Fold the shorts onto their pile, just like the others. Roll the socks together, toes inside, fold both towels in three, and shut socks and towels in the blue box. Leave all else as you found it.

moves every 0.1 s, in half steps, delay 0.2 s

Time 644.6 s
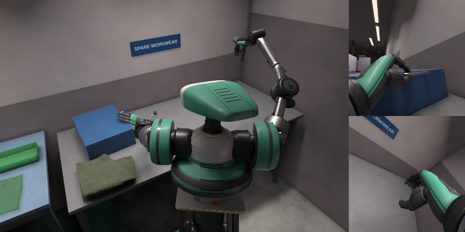C533 R592614586499597526481475595052t515513624i521580625m504581625r487581622l473583609e619620484 L405718589417531547548582530028t518454621i521444626m504380623r486382618l469390598e450682501

L500508500l502503502
L500508500l502504503
Ll501502501
Ll499500500
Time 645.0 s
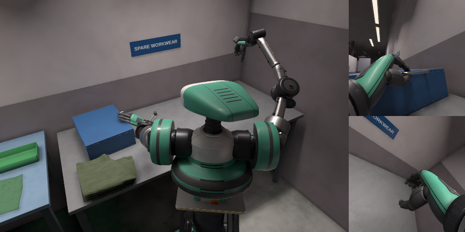C533 R593614586499597526481474595052t515513624i521580625m504581625r487581622l473583609e619620484 L405719589417531547547583529027t518454621i521443626m504380623r486382618l471392600e452683501

Ll497497498
L498500501500500500500l496497498
Ll496497498
Ll497497497
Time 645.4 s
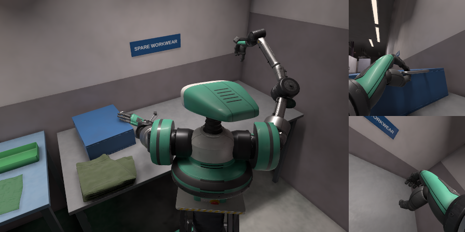C533 R593614586499597526481474595052t515513624i521580625m504581625r487581622l473583609e619620484 L406719589417532547548583528027t518453621i521443626m504380623r486382618l469391599e451683501

Ll499496497
Ll502496497
Ll504495496
Lt501509502i499494500l504496496
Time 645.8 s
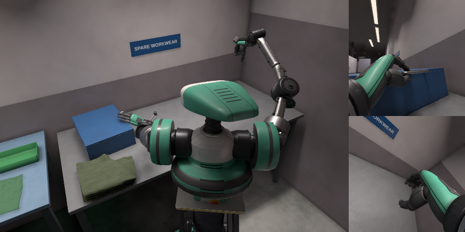C533 R593614586499597526481475595052t515513624i521580625m504581625r487581622l473583609e619620484 L405719589417532546548583528027t518453621i521443626m504380623r486382618l467389598e451683501

Lt502519504l503498498
Lt501528505i499489502l501500500
Lt498534504i499486502
Lt497533501i500486502
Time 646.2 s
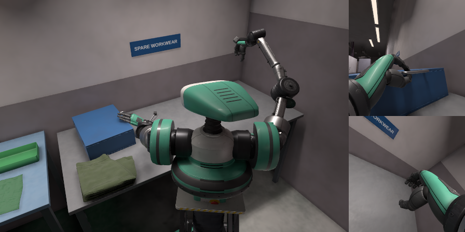C533 R592614586499597526481474595052t515513624i521580625m504581625r487581622l473583609e619620484 L405719589417531546548583529048t520471625i520436627m504380623r486382618l472386595e452683501

Lt497525498i499486501
Li499486501
L495498496i499486501
Li499486501
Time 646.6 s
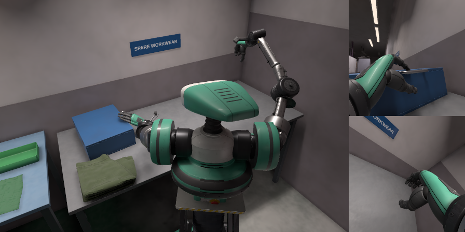C533 R593614586499597526481475595052t515513624i521580625m504581625r487581622l473583609e619620484 L406719590418532547548583528085t516505625i520431628m504380623r486382618l472386595e452683501

Li501488499
hold
Li501492498
Li501491498
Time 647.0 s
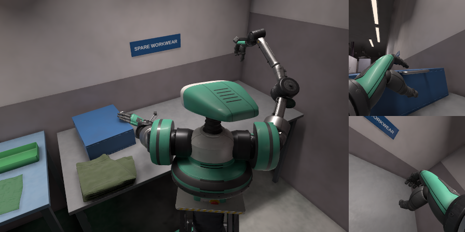C533 R592614586499597526481474595052t515513624i521580625m504581625r487581622l473583609e619620484 L405719589417531546548583529095t516506624i520413628m504380623r486382618l472386595e452683501

Li501490498
L505498497
L514492492
L525486487
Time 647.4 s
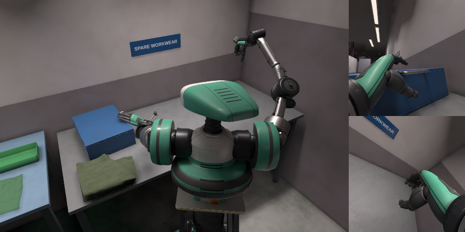C533 R592614586499597526481474595052t515513624i521580625m504581625r487581622l473583609e619620484 L405719589417532546548583529096t516507624i521402626m504380623r486382618l472386595e451683501

L534478483
L544470479502500499500
L550464477505500497500
L545466480504500495500
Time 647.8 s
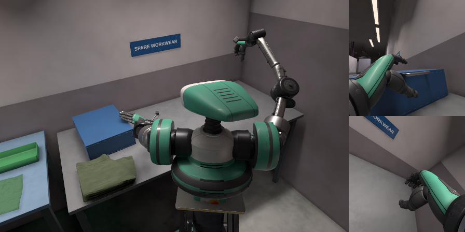C533 R592614586499597526481475595052t515513624i521580625m504581625r487581622l473583609e619620484 L412715586417532547548583529096t516507624i521400625m504380623r486382618l472386595e445679500

L532474487504500495500
L520482490
L517484493503500498500
L521486495502502496500
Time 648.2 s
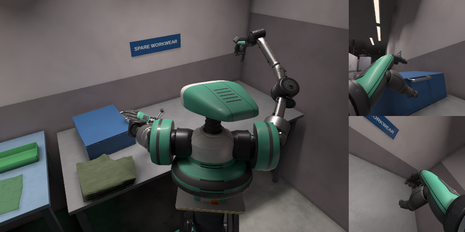C533 R592614586499597526481475595052t515513624i521580625m504581625r487581622l473583609e619620484 L420710583419533548551581531096t516507624i521400625m504380623r486382618l472386595e441676499

L528488497503502493500e494534482
L521482492504500495500e493562466
L520470483507498495500e494566460
L525456480508498494500e497554465
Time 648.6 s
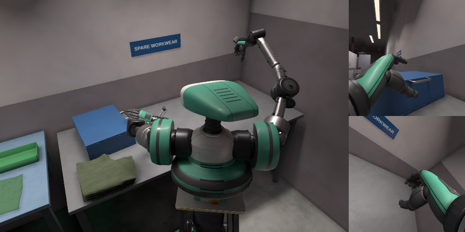C533 R592614586499597526481475595052t515513624i521580625m504581625r487581622l473583609e619620484 L424707582420535549554578531096t516507624i521400625m504380623r486382618l472386595e440681496

L528456480509498489500e502546472
L520458480511500485500e504538478
L516460484513500483500e506528481
L511462485513500481500e508524484
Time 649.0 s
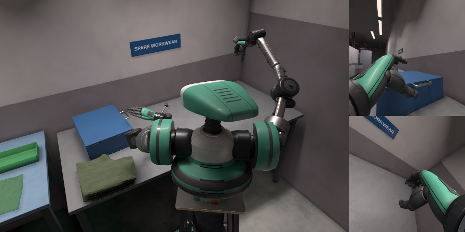C533 R592614586499597526481475595052t515513624i521580625m504581625r487581622l473583609e619620484 L429699579422538550558573536096t516507624i521400625m504380623r486382618l472386595e439691490

L512464486513500481500e512524489
L510464486513500481500e511522492
L511464487513500481500e515520494
L509464489513500481500e517516496
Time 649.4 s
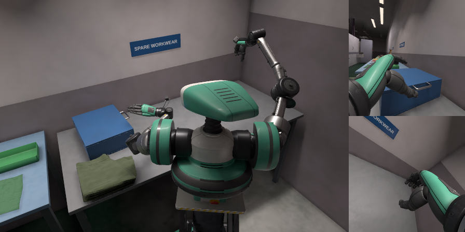C533 R592614586499597526481475595052t515513624i521580625m504581625r487581622l473583609e619620484 L432691575429544555569559543096t516507624i521400625m504380623r486382618l472386595e441695487

L509466489513500481500e518516497
L506468488512500479500e519514499
L506470488510500480500e524516500
L506470491512498482500e528516502
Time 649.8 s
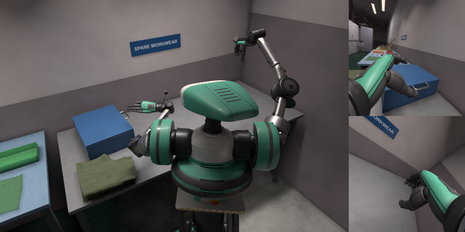C533 R592614586499597526481475595052t515513624i521580625m504581625r487581622l473583609e619620484 L434684573436549559576544547096t516507624i521400625m504380623r486382618l472386595e445699487

L504472492513498481500e532516504
L503474493513500481500e534516503
L501476494512500482500e530512503
L501482494510500483500e525508504
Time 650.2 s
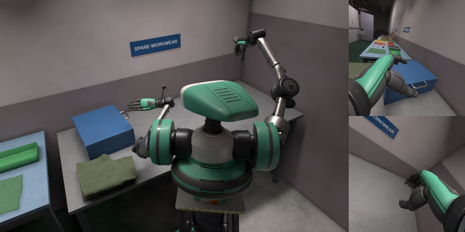C533 R592614586499597526481475595052t515513624i521580625m504581625r487581622l473583609e619620484 L435679572442552563581529551096t516507624i521400625m504380623r486382618l472386595e451702487

L500484497508500487500e523504505
L500488500506500491500e520504503
hold
hold
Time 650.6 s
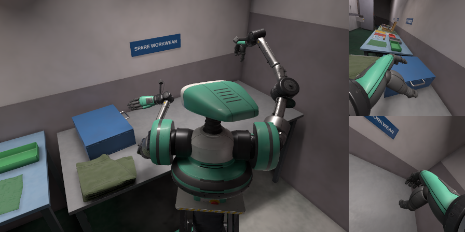C533 R592614586499597526481474595052t515513624i521580625m504581625r487581622l473583609e619620484 L435676571447554566584519552096t516507624i521400625m504380623r486382618l472386595e456703488

hold
hold
hold
hold
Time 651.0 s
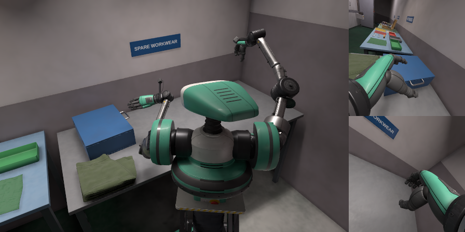C533 R592614586499597526481475595052t515513624i521580625m504581625r487581622l473583609e619620484 L435675572448553566584517552096t516507624i521400625m504380623r486382618l472386595e456703488

L500500500
hold
hold
L500500500
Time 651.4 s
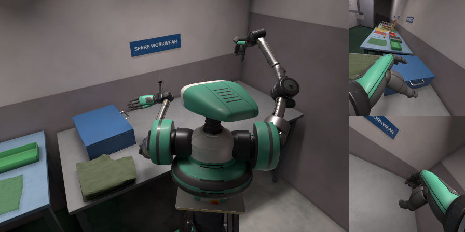C533 R592614586499597526481474595052t515513624i521580625m504581625r487581622l473583609e619620484 L435676572448553566584517552096t516507624i521400625m504380623r486382618l472386595e456703488

hold
hold
hold
hold
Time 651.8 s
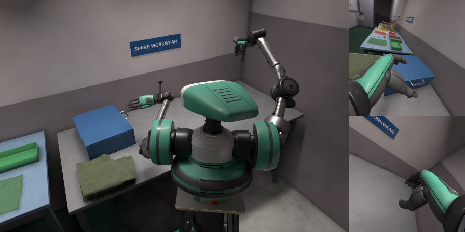C533 R592614586499597526481474595052t515513624i521580625m504581625r487581622l473583609e619620484 L435676572448553566584517552096t516507624i521400625m504380623r486382618l472386595e456703488

done
